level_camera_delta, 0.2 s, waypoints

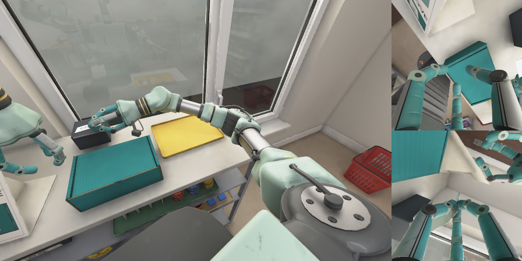R -332 305 382, -89 16 -42, -21 -98 7, 0, tips 0 -8 146, 6 4 146, -6 3 146. L -363 290 227, 0 100 0, -43 0 90, 39, tips 0 28 146, 24 -14 146, -24 -14 147. Base. Camera 1287, 0 65 76, 100 0 0

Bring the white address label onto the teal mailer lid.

R553493462483500499500t500508496i491494494m510495494 L500500500500499500501t500500500i500500500m500500500 B500500500
